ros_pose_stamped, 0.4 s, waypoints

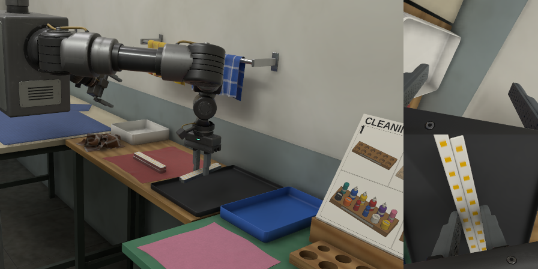R 479 -367 84, 0 0 -100, -23 97 0, 27. L 554 346 197, 86 10 -50, 46 23 85, 110. Base. Camera -409 -1453 598, 61 75 -27, 78 -62 5
right_pose: {position: {x: 0.4791, y: -0.3666, z: 0.0836}, orientation: {x: -0.118, y: 0.993, z: 0.000, w: 0.002}}
right_gripper: {position: 0.0271}
left_pose: {position: {x: 0.5535, y: 0.3464, z: 0.1973}, orientation: {x: 0.516, y: 0.694, z: 0.344, w: 0.366}}
left_gripper: {position: 0.1100}
base: {forward: 0.0000, left: 0.0000, turn_left: 0.000}

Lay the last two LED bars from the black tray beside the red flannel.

right_pose: {position: {x: 0.4833, y: -0.2723, z: 0.0936}, orientation: {x: -0.362, y: 0.932, z: -0.001, w: 0.002}}
right_gripper: {position: 0.0223}
base: {forward: 0.0002, left: 0.0000, turn_left: 0.000}
